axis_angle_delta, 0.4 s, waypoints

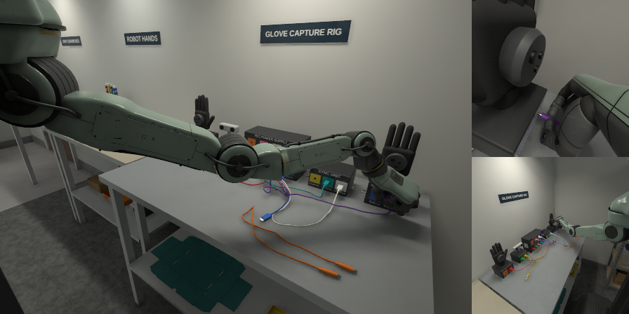R 715 -590 29, 32 0 -95, 2 -100 1, 0, tips 23 43 129, 25 66 132, 8 54 75, -13 52 67. Base. Camera -70 -559 467, 74 53 -40, 59 -81 1

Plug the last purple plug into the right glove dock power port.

position: 0.5 0.1 0.2; rotation: -0.01 0.12 -0.99 0.5; gripper: 0.0; thumb: 0.4 2.6 -1.5; index: 0.6 -2.5 -1.9; middle: 0.0 0.0 0.0; ring: 0.0 0.0 0.0
base: 0.0 0.0 0.0
